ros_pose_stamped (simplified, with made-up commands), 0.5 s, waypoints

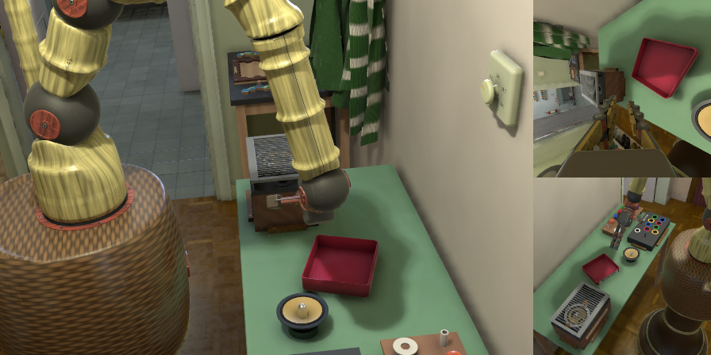R 467 16 214, 8 76 -64, -4 -64 -77, 22. Base. Camera 187 -1089 956, 15 85 -50, 97 -22 -7
pose: {position: {x: 0.4672, y: 0.0158, z: 0.2136}, orientation: {x: -0.906, y: 0.034, z: -0.026, w: 0.422}}
gripper: {position: 0.0221}
base: {forward: 0.0000, left: 0.0000, turn_left: 0.000}

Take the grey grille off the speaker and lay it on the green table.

pose: {position: {x: 0.4622, y: 0.1844, z: 0.1630}, orientation: {x: -0.734, y: 0.053, z: -0.049, w: 0.675}}
base: {forward: 0.0000, left: 0.0001, turn_left: 0.000}
